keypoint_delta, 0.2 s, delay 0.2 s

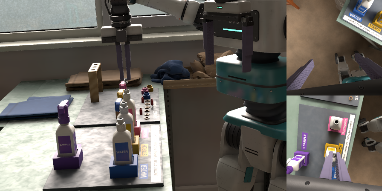R -81 358 1506, 1 100 0, 100 -1 0, 10. L 209 277 1241, 0 100 0, -57 0 82, 128. Base. Camera 610, -2 27 96, 100 6 0

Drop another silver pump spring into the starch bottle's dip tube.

R493526447502501500493501500 L500500500500500500500500500 B500500500
